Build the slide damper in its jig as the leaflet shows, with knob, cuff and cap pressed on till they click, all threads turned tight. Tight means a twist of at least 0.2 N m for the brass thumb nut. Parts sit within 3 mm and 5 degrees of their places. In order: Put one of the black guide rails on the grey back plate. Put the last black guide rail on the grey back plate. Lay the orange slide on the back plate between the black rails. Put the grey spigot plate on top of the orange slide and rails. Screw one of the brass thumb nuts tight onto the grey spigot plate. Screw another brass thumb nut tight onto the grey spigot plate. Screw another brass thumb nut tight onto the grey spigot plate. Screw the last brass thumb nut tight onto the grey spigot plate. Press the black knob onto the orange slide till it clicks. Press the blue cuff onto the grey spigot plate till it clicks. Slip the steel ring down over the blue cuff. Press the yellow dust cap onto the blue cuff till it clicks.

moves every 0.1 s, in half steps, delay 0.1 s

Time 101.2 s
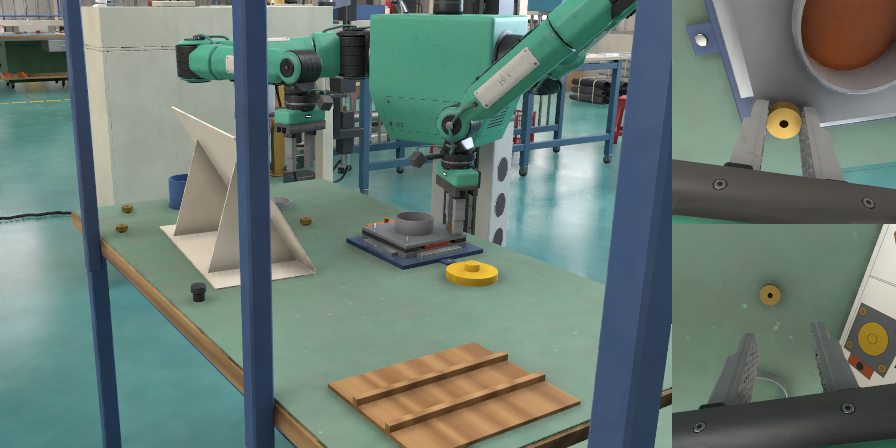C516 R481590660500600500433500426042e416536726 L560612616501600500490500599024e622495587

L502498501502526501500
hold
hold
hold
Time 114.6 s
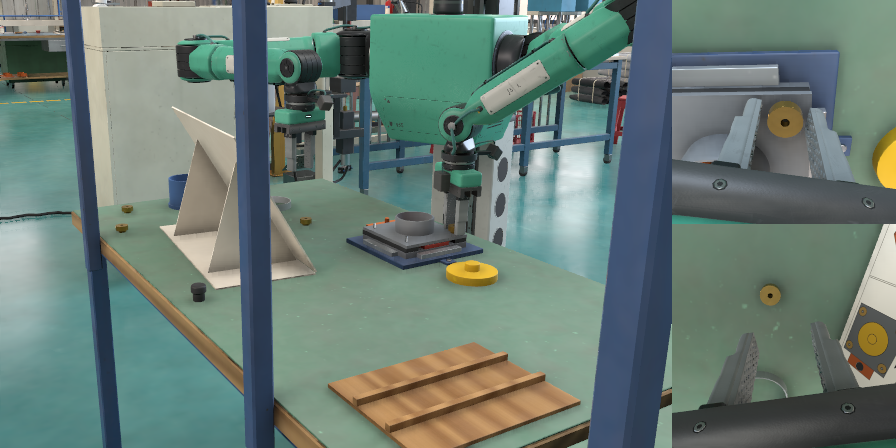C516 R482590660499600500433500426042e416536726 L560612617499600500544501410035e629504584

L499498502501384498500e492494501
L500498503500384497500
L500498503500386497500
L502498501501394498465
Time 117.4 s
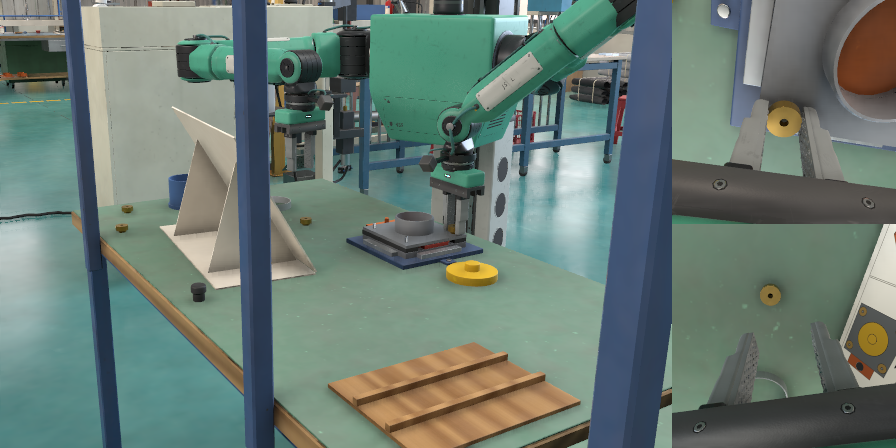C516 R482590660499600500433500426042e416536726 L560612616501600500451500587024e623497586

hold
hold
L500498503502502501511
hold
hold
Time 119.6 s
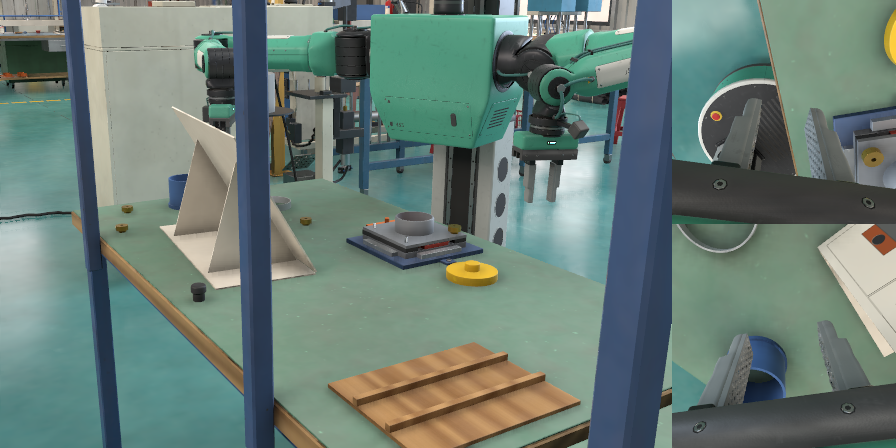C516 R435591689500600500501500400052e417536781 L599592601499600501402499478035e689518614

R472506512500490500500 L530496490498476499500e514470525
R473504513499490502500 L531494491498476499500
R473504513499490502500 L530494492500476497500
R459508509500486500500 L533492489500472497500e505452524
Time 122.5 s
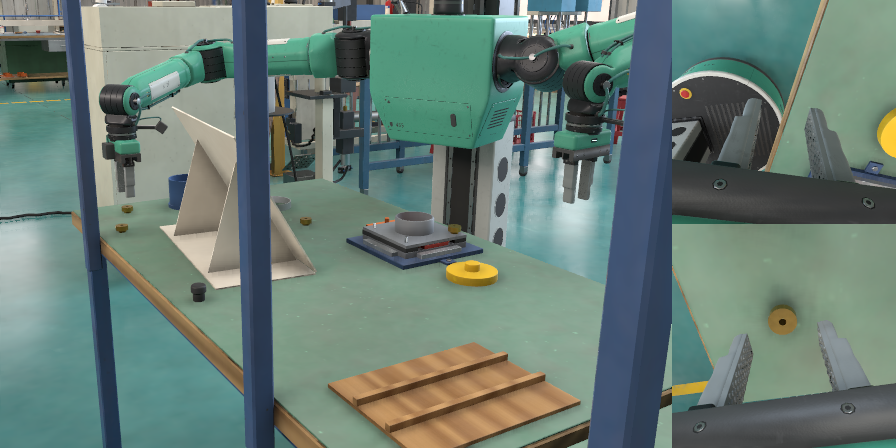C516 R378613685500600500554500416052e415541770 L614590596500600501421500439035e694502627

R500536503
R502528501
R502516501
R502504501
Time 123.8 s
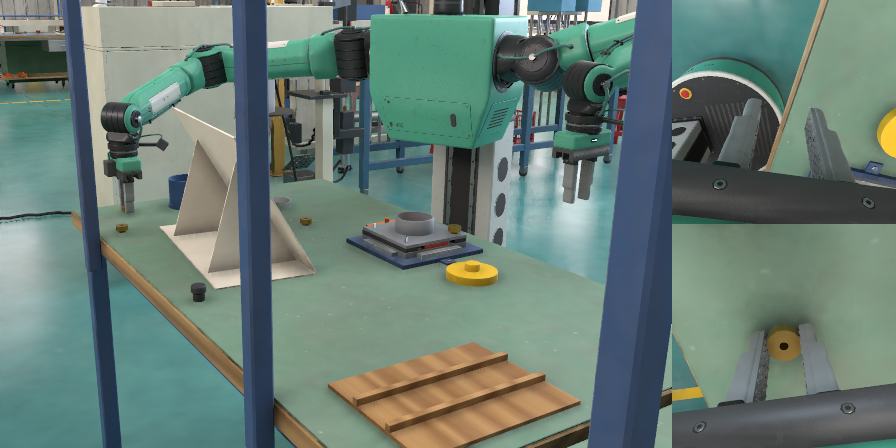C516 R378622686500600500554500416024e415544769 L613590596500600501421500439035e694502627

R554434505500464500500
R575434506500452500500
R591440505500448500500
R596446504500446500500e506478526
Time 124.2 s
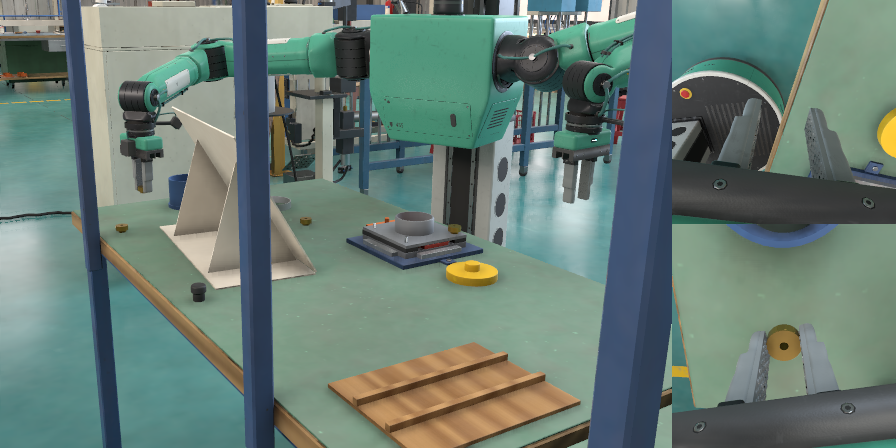C516 R391608687500600500576500435024e416540775 L614590596500600501421500439035e694501628

R600452502501446498500
R603456498501450498500
R605460495501452498500
R605462492501454498500
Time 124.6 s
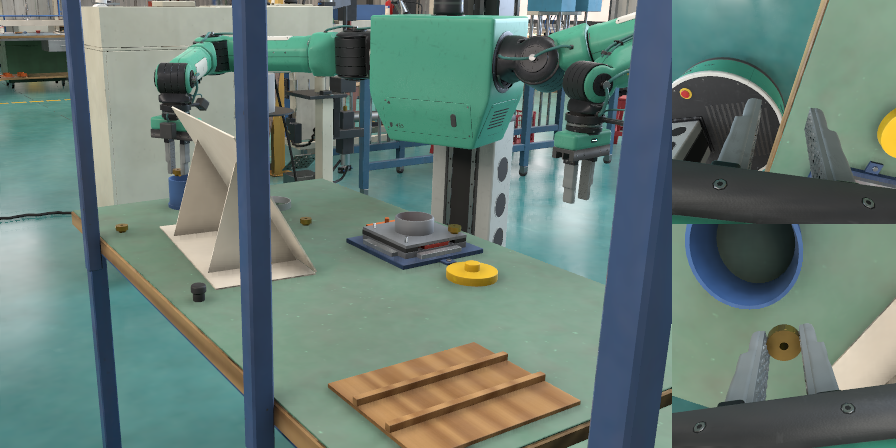C516 R412598687499600500595501468024e417537780 L614590596500600501421500439035e694502628

R604466490501456498500
R604470487498460499500
R605472482498462499500
R605476478501466498500
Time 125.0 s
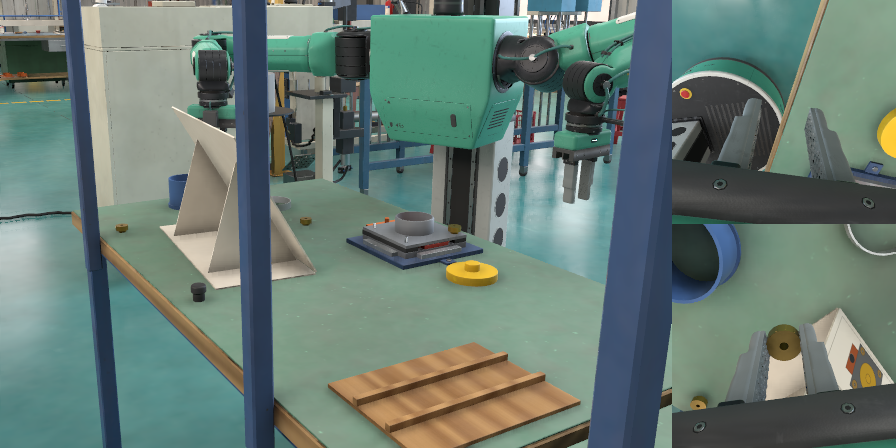C516 R434592685500600499600500499024e416536778 L614590596500600501421500439035e694502627

R604482470501468498500e485494429
R603486464500472500500e485492419
R601490460500476500500e487492406
R597496455500478500500
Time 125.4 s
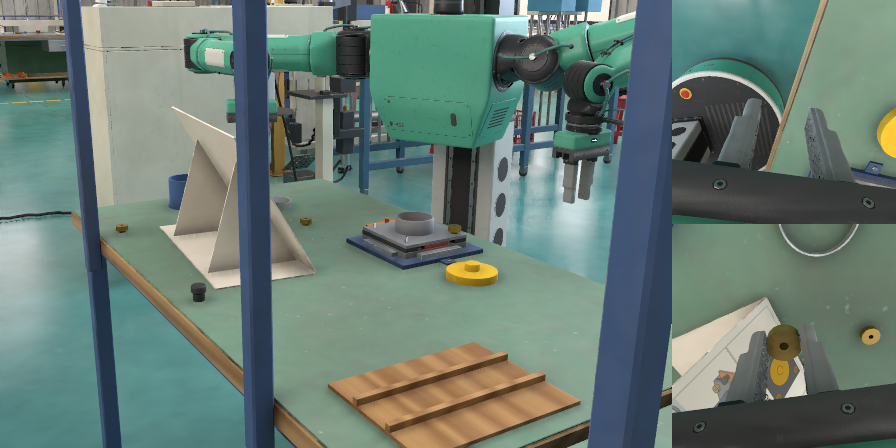C516 R456588678499600500598501521024e414535764 L614590596500600501421500439035e694501627

R594500450500482497500
R593506444500486497500
R587510439498490499500
R583514437500492500500e521504379
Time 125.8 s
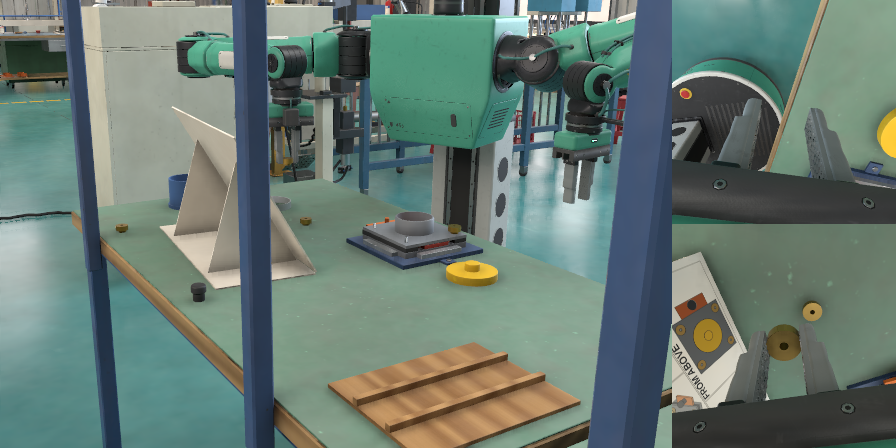C516 R476589667500600500594500534024e414535740 L614590595500600501421500439035e694502627

R581516433500494500500
R578518431498496499500
R575520428
R572522426498502499500
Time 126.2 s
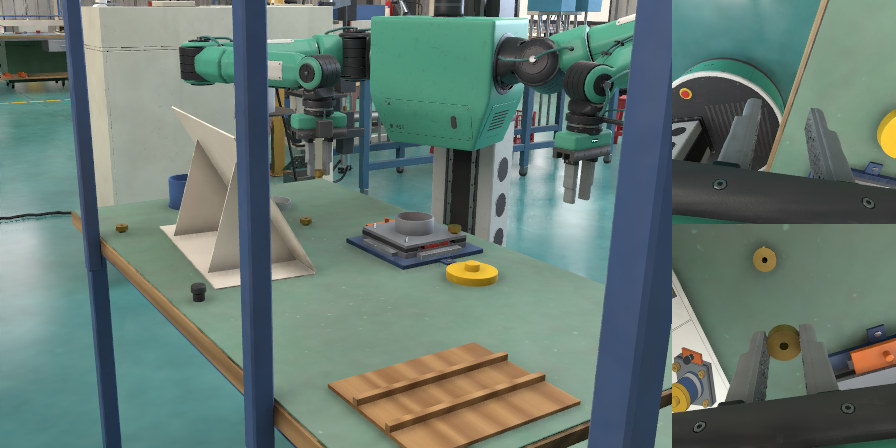C516 R494593652500600501593500537024e420537714 L614590595500600501421500439035e694502628

R571524423498504499500
R566522424497506500500
R566520424499506502500
R563514427500506500500
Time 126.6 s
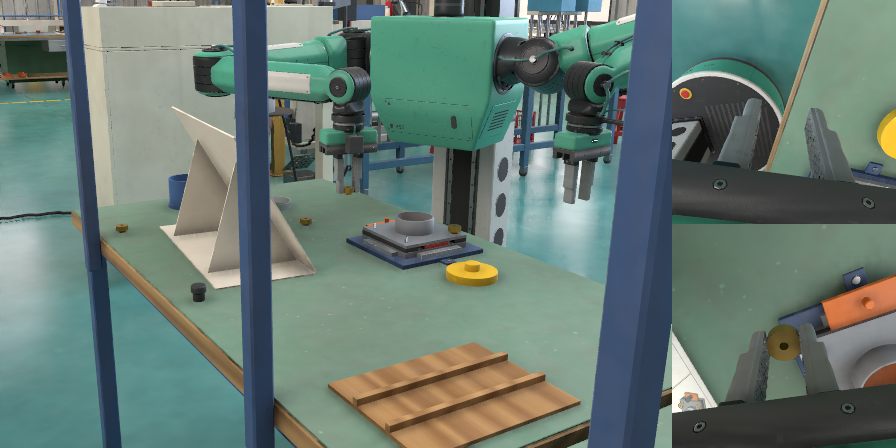C516 R509598636500600500594500534024e432541693 L614591595500600501421500439035e694502628

R557506440498506499500
R542498456498506499500
R521496478
hold
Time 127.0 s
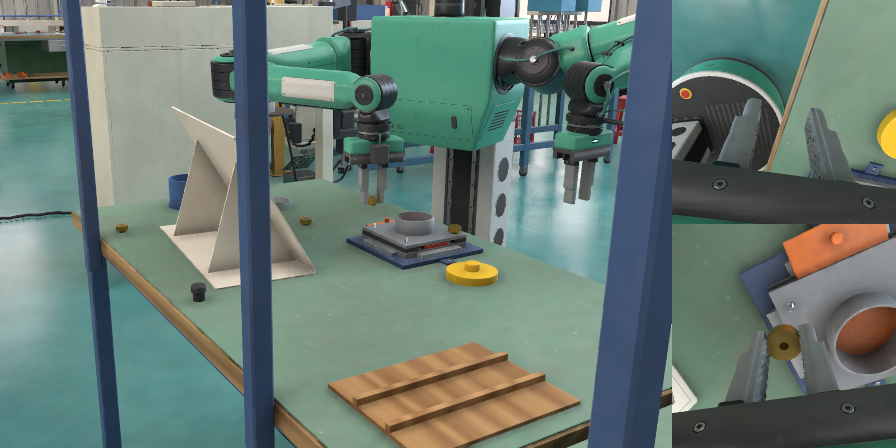C516 R520600624500600501595500530024e444542680 L614591595500600501421500439035e694502628

hold
hold
hold
hold
hold
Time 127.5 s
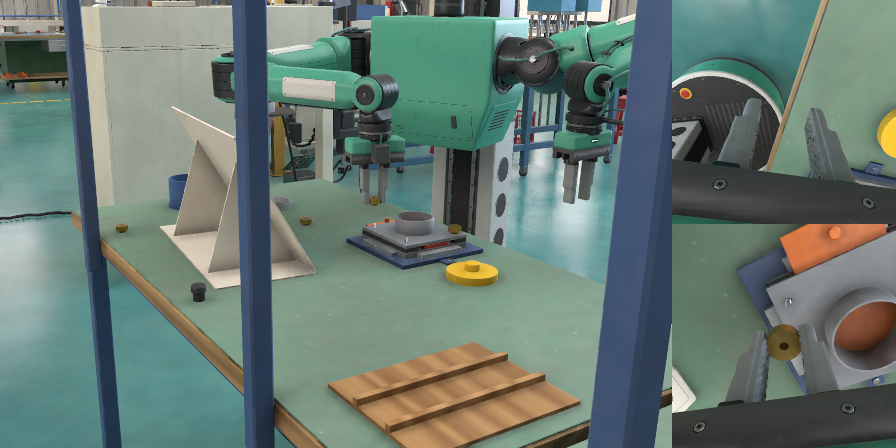C516 R520600624500600501595500530024e445542679 L614591595500600501421500439035e694502628

R498496506
hold
hold
hold
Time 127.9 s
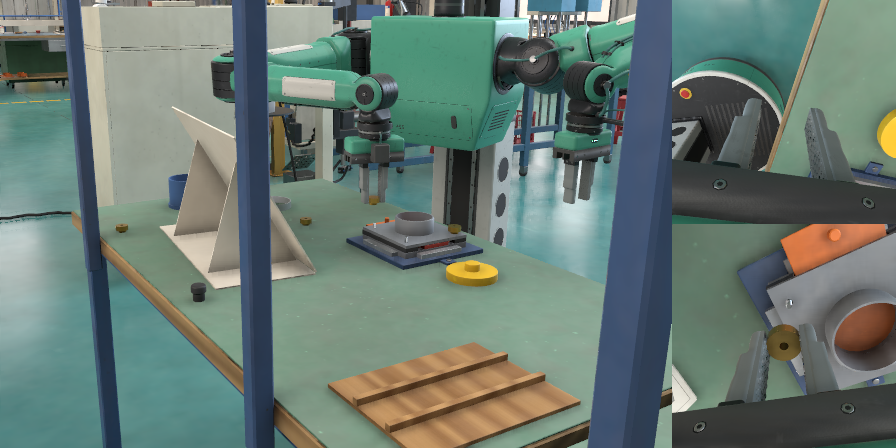C516 R520599624500600500595500530024e445542679 L614590595500600501421500439035e694502628

R502516507
R503532512
R504538515
R503534512
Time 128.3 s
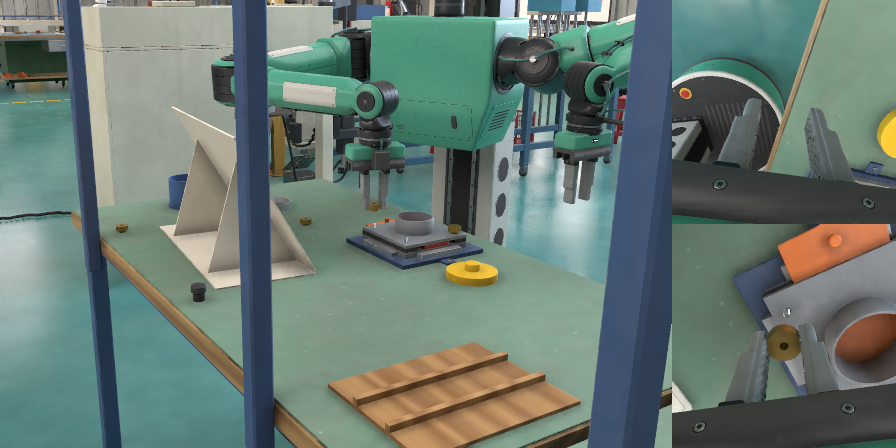C516 R521604625500600500595500530024e445544679 L614591595500600501421500439035e694502628

R503528510
R502520504
R500516503
R500516503
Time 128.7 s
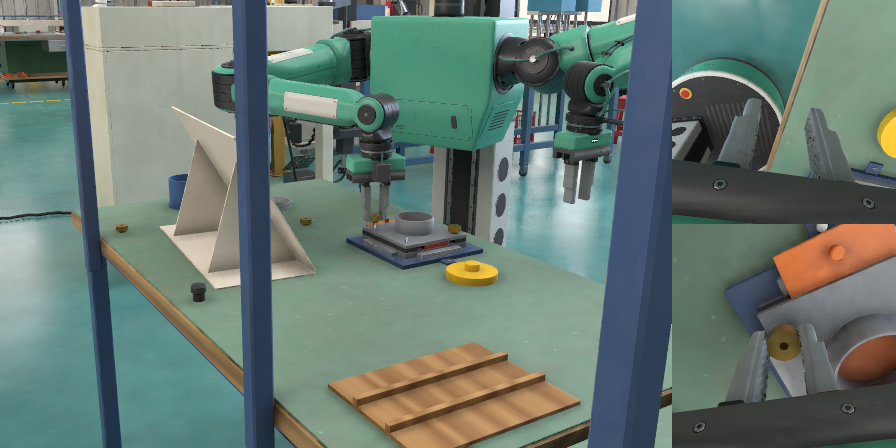C516 R521610626500600500595500530024e445548680 L614590595500600501421500439035e694502628

hold
R500502503
hold
hold
R500498503500544500500
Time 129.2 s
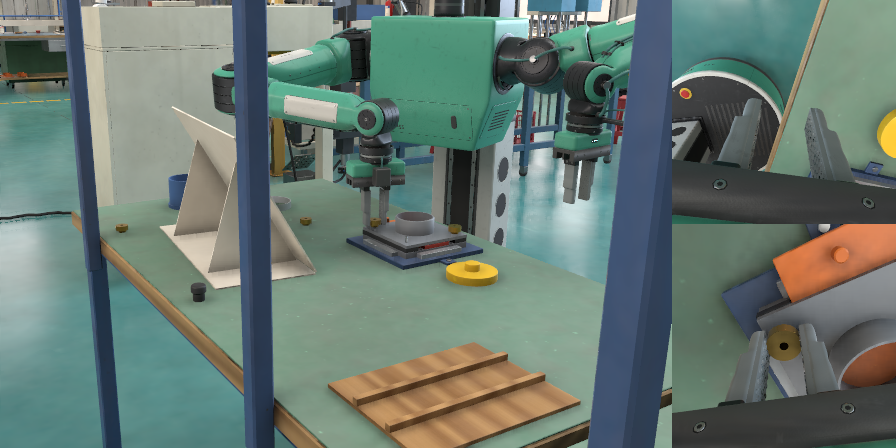C516 R521612626500600500595500530024e445549680 L614591595500600501421500439035e694502628

R500498503500590500500
R500498503500610500500
R500498503500610500500
R499498504500610500500
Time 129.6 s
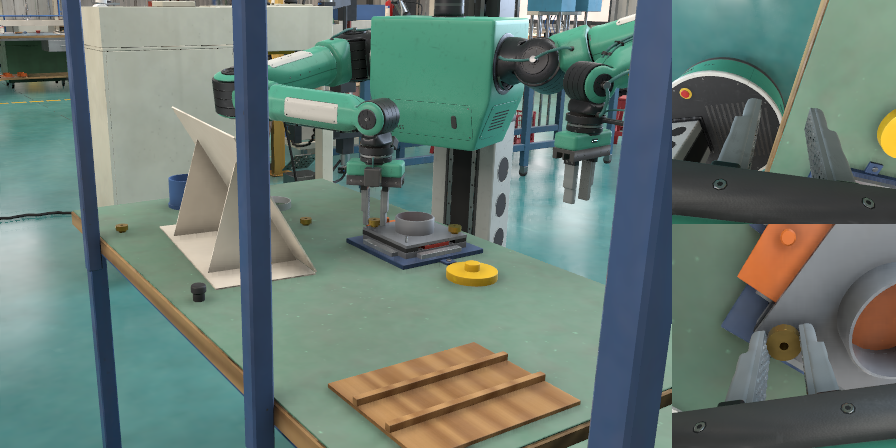C516 R521612626500600500595500469024e445551680 L614591595500600501421500439035e694502628

R499498504500610500500
R500498503500610500500
R500500503500610500500
R500500503500610500500
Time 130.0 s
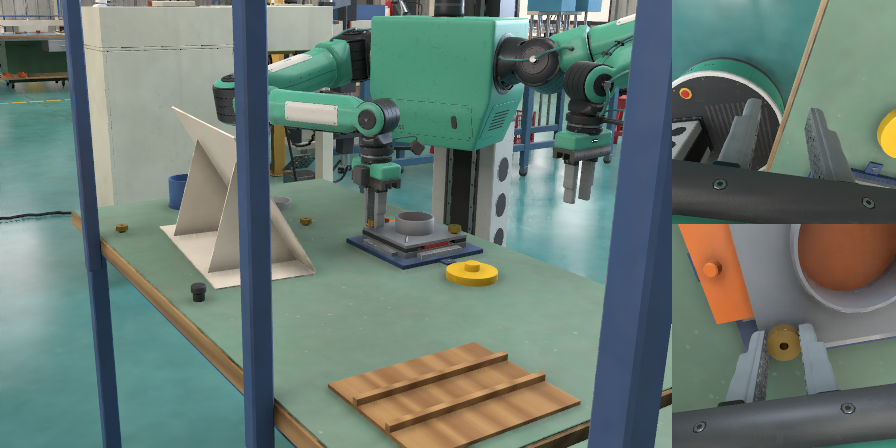C516 R521612626500600500542500409024e445555681 L614590595500600501421500439035e694502628

R500500503500610500500
R499500504500610500500
R499500504500610500500
R499500504500612500500e506530505
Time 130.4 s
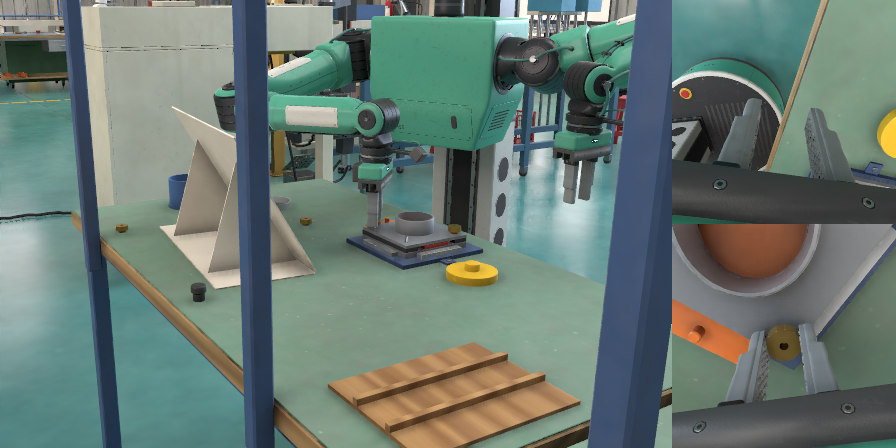C516 R521612626500600501463500407024e446559681 L614591595500600501421500439035e694502628

R499500504500610500500
R499500504500612500500
R499500504500610500500
R499500504500610500500
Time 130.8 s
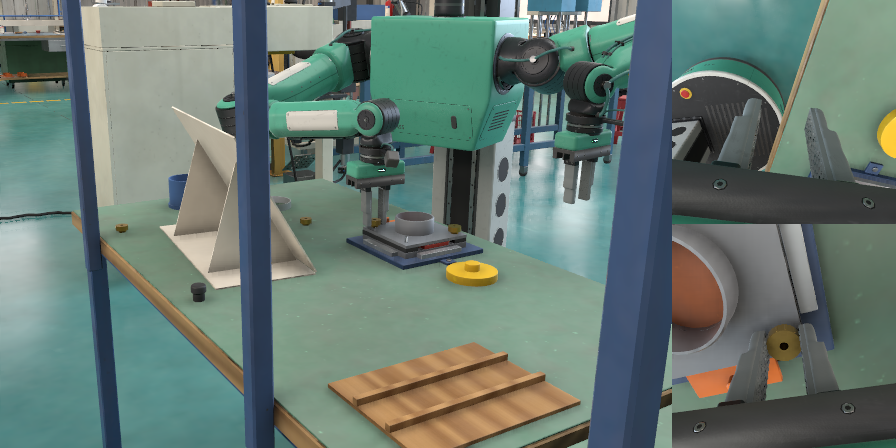C516 R521612626500600501407500464024e447565683 L614591595500600501421500439035e694502628

R499500504500608500500
R499500504500610500500e504510501
R499500504500610500500e500500500
R499500504500610500500
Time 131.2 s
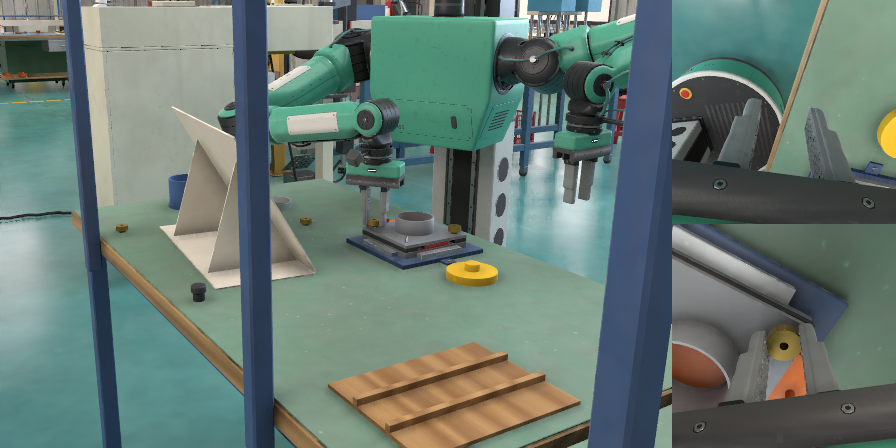C516 R521612626500600501409500542024e448569683 L614590595500600501421500439035e694502628

R499500504500612500500e500500500
R500500503500610500500
R500500503500608500500e504510501
R500500503500610500500
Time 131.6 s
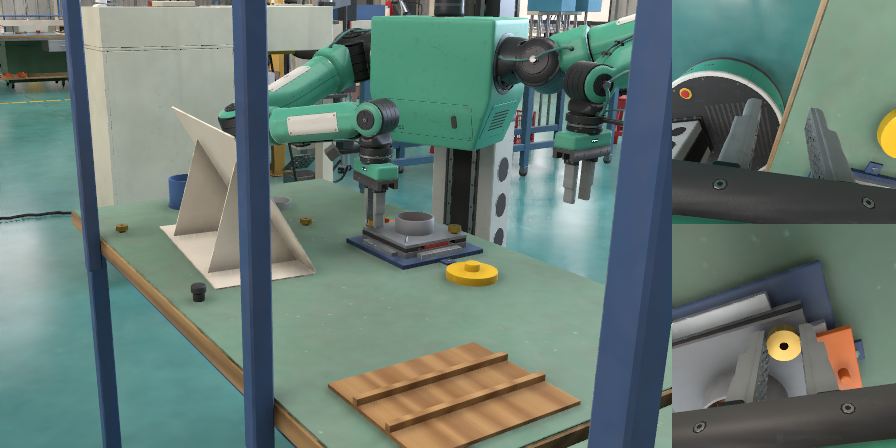C516 R521612626500600501469500595024e448570684 L614590595500600501421500439035e694502628

R500500503500602500500
R500500503500566500500
R500500503500524500500
hold
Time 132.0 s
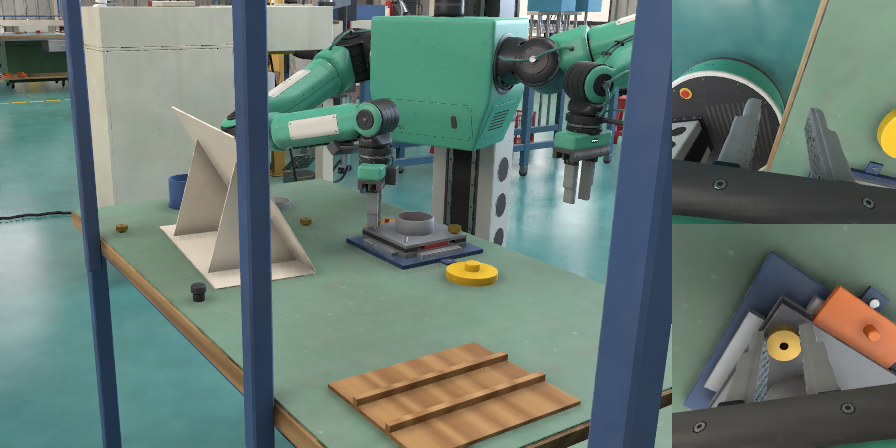C516 R521612626500600501527499596024e450574684 L614590595500600501421500439035e694502628

hold
R500500503500452500511
R500500503500404500500
R500498503500384500500
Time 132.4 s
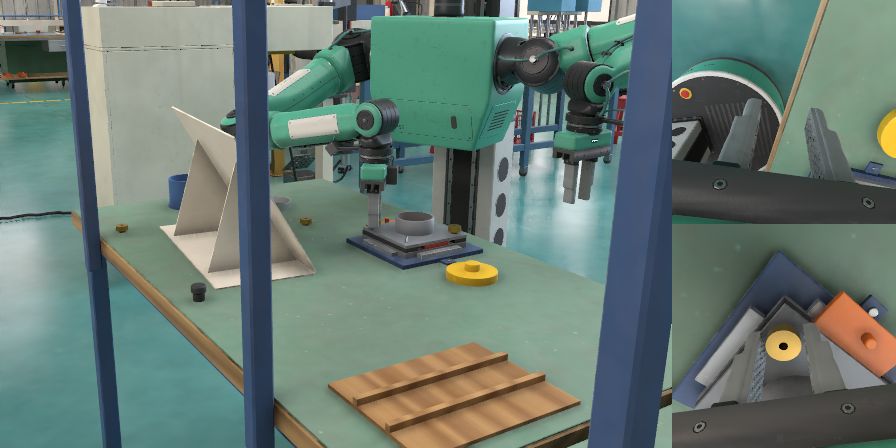C516 R521612626500600501504499600035e450573684 L614590595500600501421500439035e694502628

R498496503500384500500
R498498503498382499500
R499498502498382499500
R500498503500384500500
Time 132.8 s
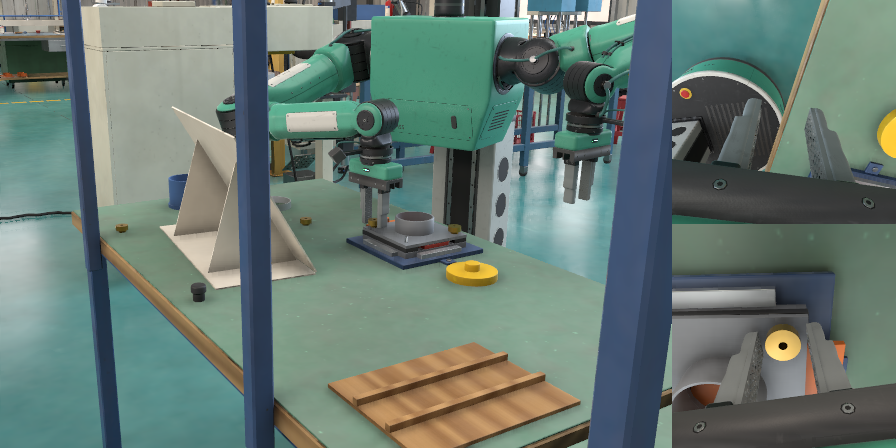C516 R521612627501600501427500568035e447566683 L614590595500600501421500439035e694502628

R502498501500384500500
R500498500500384500500
R500498503500384500500
R499498504500382500500
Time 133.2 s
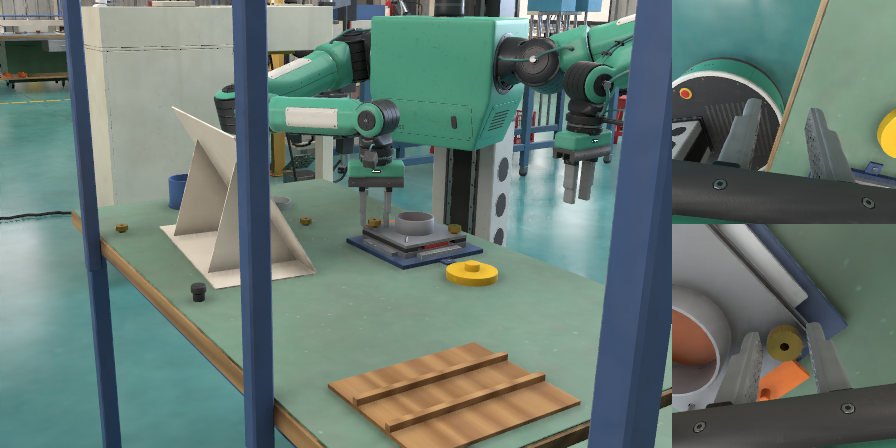C516 R521612626500600501401500488035e446560682 L614591595500600501421500439035e694502628

R500498503498384499500
R499496502498386499500
R499498502500382500500
R499498502500384500500
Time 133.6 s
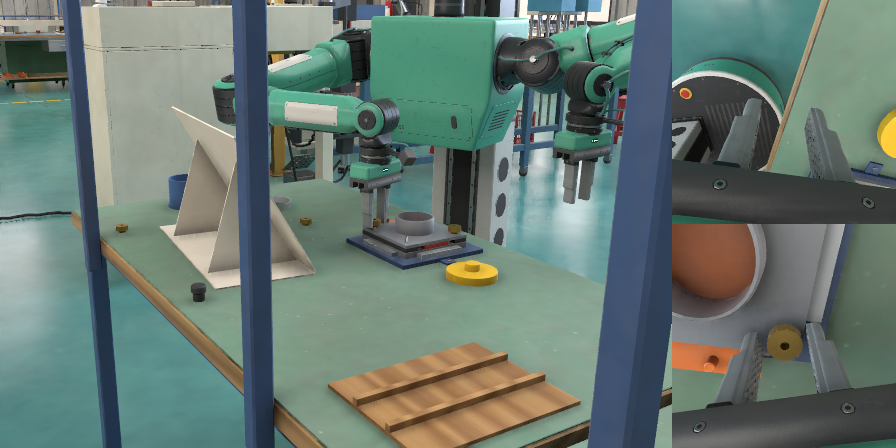C516 R521612627500600501444500417035e445555681 L614590595500600501421500439035e694502628

R500498503500384500500
R500498503500384500500
R500498503500384500500
R500498503500382500500
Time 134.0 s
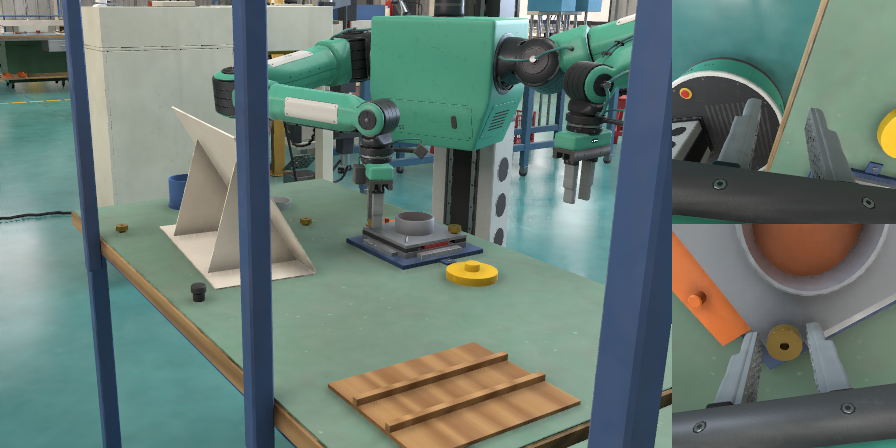C516 R521612626500600500526500403035e445551680 L614590595500600501421500439035e694502628

R499498502500382500500
R499498502500384500500
R500498503500382500500
R500498503500382500500
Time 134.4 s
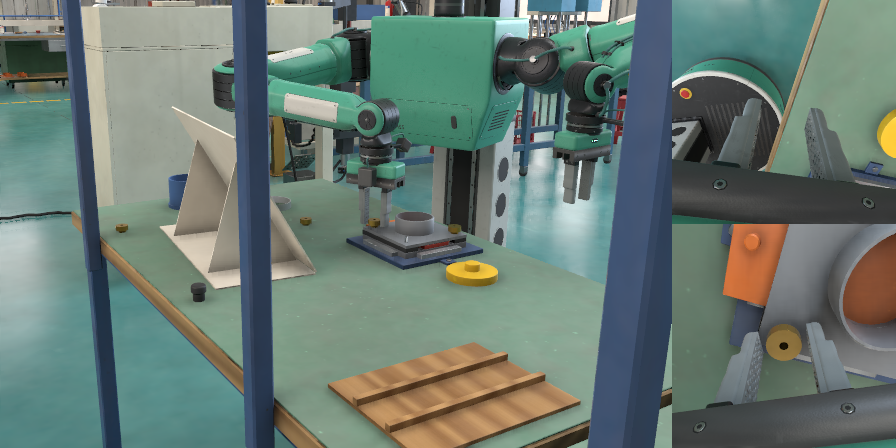C516 R521612626500600500591500458035e445547679 L614590595500600501421500439035e694502628

R499498502500386500500
R499498502500384500500
R500498503500390500465
R500498503500432500500
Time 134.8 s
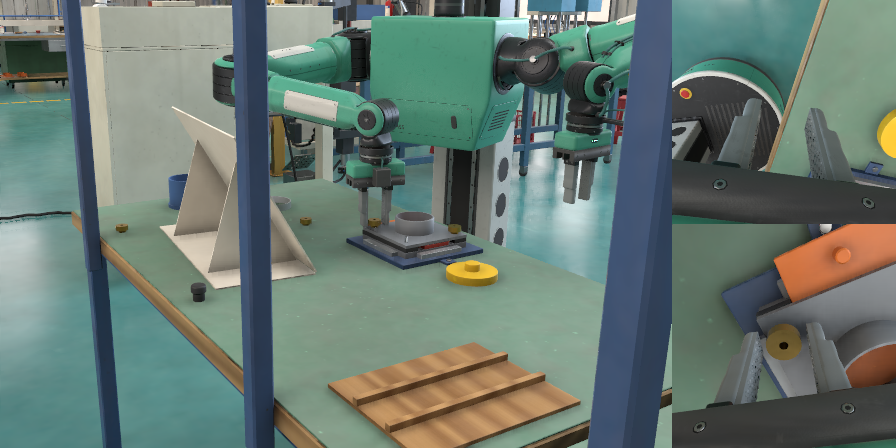C516 R521612626500600500591500542035e445544679 L614590595500600501421500439035e694502628

R500498503500486500500
R500498503500546500500
R500498503500594500500
R500498503500616500500
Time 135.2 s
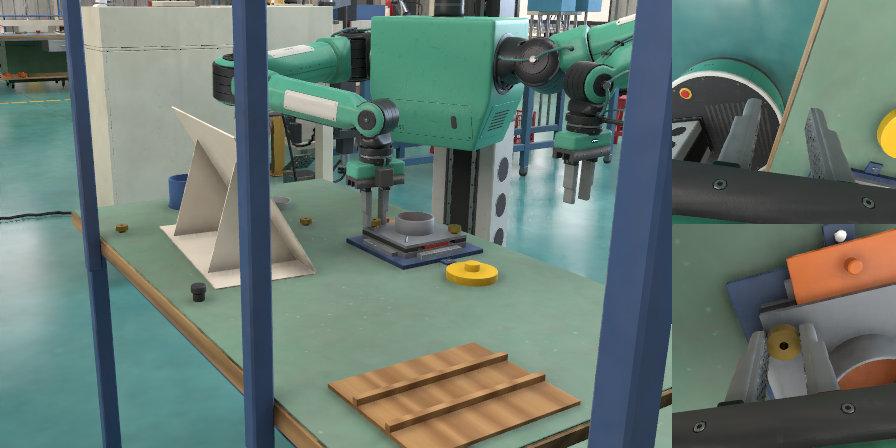C516 R521612626500600501593500537025e445544679 L614591595500600501421500439035e694502628

R500498503500618500500
R500498503500618500500
R500498503500620500500
R500498503500620500500
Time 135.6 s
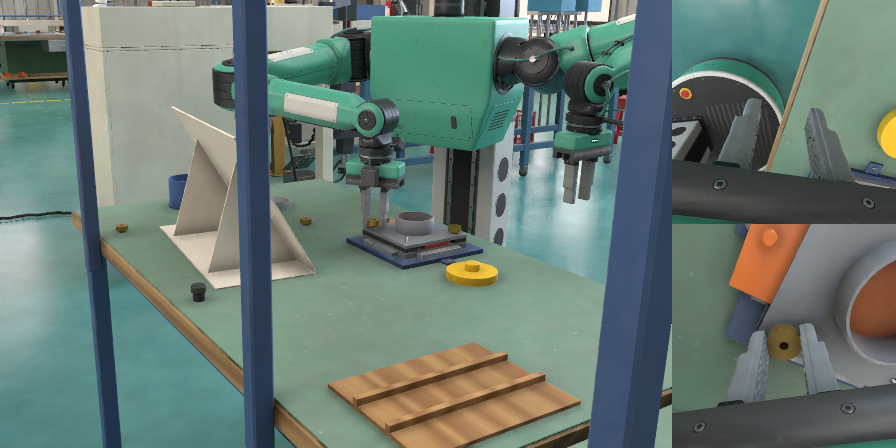C516 R521612626500600500588500453025e445546679 L614590595500600501421500439035e694502628

R500498503500620500500
R500498503500618500500
R500498503500618500500
R500498503500620500500
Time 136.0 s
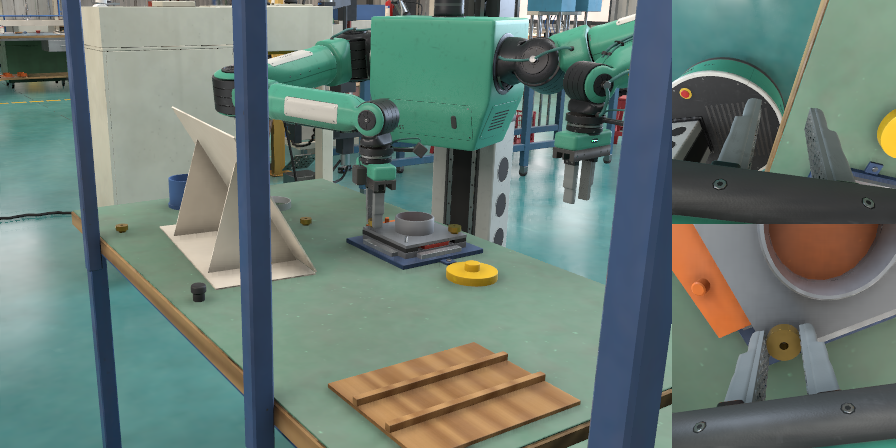C516 R521612626500600501520501402025e445550680 L614590595500600501421500439035e694502628

R500498503500620500500
R500498503500620500500
R500500503500620500500
R500500503500618500500
